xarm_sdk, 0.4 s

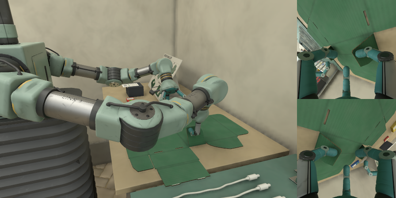R 624 -114 81, 1 61 -79, 2 79 61, 48, tips 0 -33 135, 27 16 133, -27 16 133. L 626 30 82, -1 -61 -79, 1 79 -61, 48, tips 0 33 134, 27 -16 132, -27 -16 132. Base. Camera 287 -734 441, 26 90 -34, 96 -28 -3
right.set_servo_cartesian([624.3, -114.4, 81.4, 142.5, -0.3, 178.8])
right.set_gripper_position(288)
right.move_thumb(0.0, -33.3, 134.5)
right.move_index(27.2, 15.7, 132.6)
right.move_middle(-27.3, 15.8, 132.6)
left.set_servo_cartesian([626.4, 30.5, 82.2, -142.4, -0.2, 179.0])
left.set_gripper_position(286)
left.move_thumb(0.0, 32.8, 134.2)
left.move_index(27.2, -15.9, 132.4)
left.move_middle(-27.0, -15.9, 132.3)
base.move(0.0, 0.0, 0.0)

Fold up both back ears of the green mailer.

right.set_servo_cartesian([624.0, -103.5, 54.1, 144.8, -0.1, 178.9])
right.set_gripper_position(285)
right.move_thumb(0.0, -33.2, 134.9)
right.move_index(27.5, 15.9, 132.4)
right.move_middle(-27.5, 16.0, 132.4)
left.set_servo_cartesian([626.8, 19.8, 54.2, -145.1, 0.1, 179.0])
left.set_gripper_position(290)
left.move_thumb(0.0, 33.4, 134.2)
left.move_index(27.3, -16.0, 132.4)
left.move_middle(-27.3, -16.0, 132.4)
base.move(0.1, 0.0, 0.0)
